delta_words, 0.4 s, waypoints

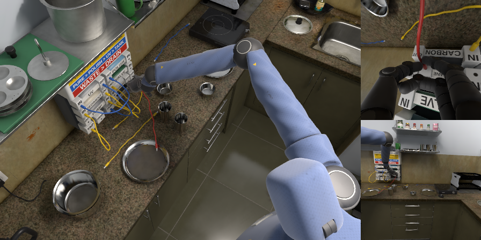R -252 1299 1111, -38 68 63, -76 16 -63, 0, tips 0 -7 169, 15 11 175, -15 -25 119. Base. Camera 1502, 0 83 55, 100 0 0

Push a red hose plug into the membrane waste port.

R left 17 up 1 away 12 tipaway 0t500514490i500479489m500500500 B500500499
